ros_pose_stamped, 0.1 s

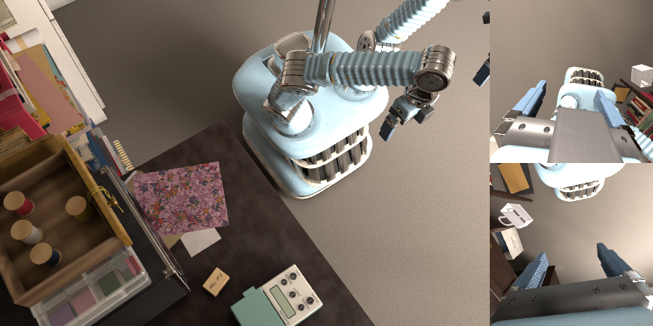R 413 -113 95, 0 0 -100, 0 100 0, 94. L 424 203 93, 0 0 -100, 0 -100 0, 94. Camera 671 -723 1026, -37 22 -90, 54 84 -2
right_pose: {position: {x: 0.4130, y: -0.1128, z: 0.0945}, orientation: {x: 0.000, y: -1.000, z: 0.000, w: 0.001}}
right_gripper: {position: 0.0940}
left_pose: {position: {x: 0.4239, y: 0.2030, z: 0.0935}, orientation: {x: 1.000, y: 0.000, z: -0.001, w: 0.000}}
left_gripper: {position: 0.0940}

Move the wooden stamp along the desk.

right_pose: {position: {x: 0.4131, y: -0.1133, z: 0.1181}, orientation: {x: 0.000, y: -1.000, z: 0.000, w: 0.001}}
left_pose: {position: {x: 0.4248, y: 0.2031, z: 0.1180}, orientation: {x: 1.000, y: 0.000, z: 0.000, w: 0.000}}
